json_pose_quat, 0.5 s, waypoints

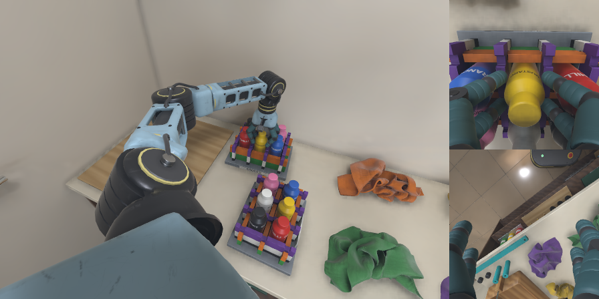R 379 -284 1230, 0 0 -100, 0 100 0, 112, tips 19 -66 131, 19 66 131, -19 66 131, -19 -66 131. L 481 509 1006, 0 0 -100, -65 76 0, 37, tips 19 27 130, 19 -26 131, -19 -28 131, -19 28 131. Base. Head 62 45. Camera 92 73 1521, 33 62 -71, 88 -47 0
{"right": {"position": [0.379, -0.284, 1.230], "rotation": [0.001, -0.001, -1.000, 0.000], "gripper": 0.112, "thumb": [0.019, -0.066, 0.131], "index": [0.019, 0.066, 0.131], "middle": [-0.019, 0.066, 0.131], "ring": [-0.019, -0.066, 0.131]}, "left": {"position": [0.481, 0.509, 1.006], "rotation": [0.001, -0.349, 0.937, 0.000], "gripper": 0.037, "thumb": [0.019, 0.027, 0.130], "index": [0.019, -0.026, 0.131], "middle": [-0.019, -0.028, 0.131], "ring": [-0.019, 0.028, 0.131]}, "base": [0.000, 0.000, 0.000], "head": [1.081, 0.785]}

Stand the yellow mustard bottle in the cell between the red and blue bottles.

{"right": {"rotation": [0.000, -0.001, -1.000, 0.000]}, "left": {"position": [0.482, 0.509, 1.034], "gripper": 0.039, "thumb": [0.019, 0.028, 0.130], "index": [0.019, -0.027, 0.131], "middle": [-0.019, -0.027, 0.131], "ring": [-0.019, 0.027, 0.131]}}
